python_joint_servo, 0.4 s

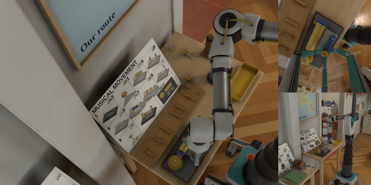R joints 83 -10 -109 112 76 -76 -57, 278 233 875, 0 0 -100, -100 -3 0, 21, tips 0 -17 198, 15 8 198, -15 8 199. Torso joints 428. Base. Camera 124 563 2134, 37 -29 -88, -77 -63 -12
arm.servo_j([1.448, -0.178, -1.909, 1.949, 1.328, -1.334, -0.994])
arm.gripper.move(0.021)
arm.move_thumb(0.000, -0.017, 0.198)
arm.move_index(0.015, 0.008, 0.198)
arm.move_middle(-0.015, 0.008, 0.199)
torso.move(0.428)
base.move(0.000, 0.000, 0.000)

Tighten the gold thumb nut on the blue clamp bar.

arm.servo_j([1.351, -0.150, -1.844, 1.946, 1.273, -1.439, 0.065])
arm.gripper.move(0.006)
arm.move_thumb(0.000, -0.007, 0.195)
arm.move_index(-0.001, 0.001, 0.192)
arm.move_middle(0.001, -0.002, 0.192)
torso.move(0.427)
